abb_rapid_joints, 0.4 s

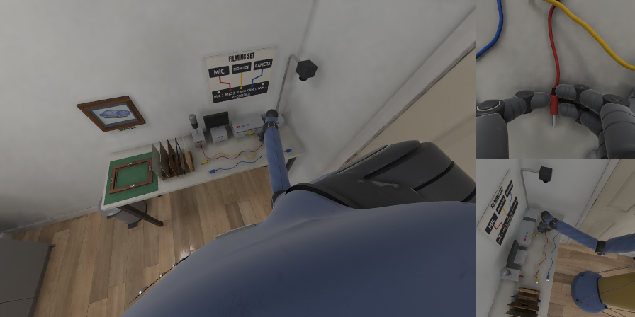R joints 12 9 25 88 13 -102 -46, 670 -581 3, 0 0 -100, 99 13 0, 8, tips 0 -19 159, 15 9 160, -15 15 160. Torso joints 929. Base. Camera 117 -41 931, 48 -26 -84, -48 -87 0
MoveAbsJ [11.5,8.8,24.8,87.9,13.2,-101.9,-46.2], vmax, fine, tool0;
g_MoveTo 8.5;
Set_thumb [0.0,-19.2,158.9];
Set_index [15.2,9.0,160.5];
Set_middle [-15.2,14.6,159.9];
Set_torso [928.7];
Set_base [0.0,0.0,0.0];

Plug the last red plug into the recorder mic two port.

MoveAbsJ [11.5,8.9,24.6,88.5,13.1,-102.6,-46.0], vmax, fine, tool0;
g_MoveTo 0.0;
Set_thumb [0.0,-14.3,156.9];
Set_index [15.2,7.3,158.6];
Set_middle [-15.2,11.7,159.2];
Set_base [0.0,-0.1,0.0];
